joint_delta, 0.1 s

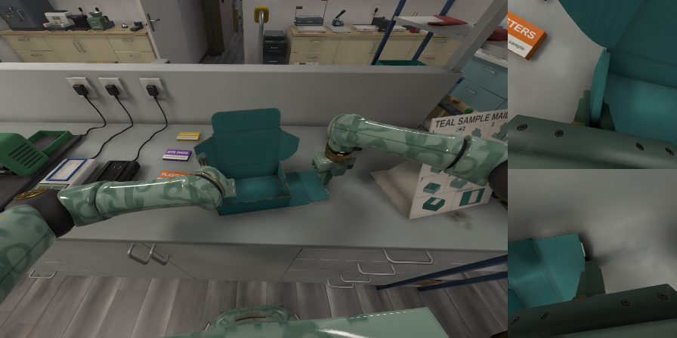R joints 83 51 -87 100 109 -102 77, 488 -281 19, -1 -5 -100, 8 -100 5, 0. L joints 70 28 -87 118 69 -114 128, 472 79 20, 53 3 -85, 6 -100 1, 9. Torso joints 310. Base. Head -5 49. Camera 154 -8 484, 66 -5 -75, -8 -100 0

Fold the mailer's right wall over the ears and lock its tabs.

R521498503517522487521500 L493500497494483514492498 E501500
